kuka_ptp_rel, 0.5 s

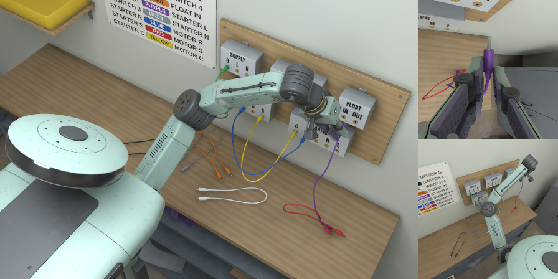R joints 1 119 56 74 -89 -100 -86, 656 -413 458, 41 -41 -81, -1 -90 44, 11. Torso joints 621. Base. Camera -202 -593 1410, 52 37 -77, 56 -83 -1

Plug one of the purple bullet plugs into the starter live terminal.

PTP_REL {A1 -3.51, A2 -0.55, A3 -7.01, A4 8.14, A5 7.99, A6 1.20, A7 -3.40}
GRIP(0.0)
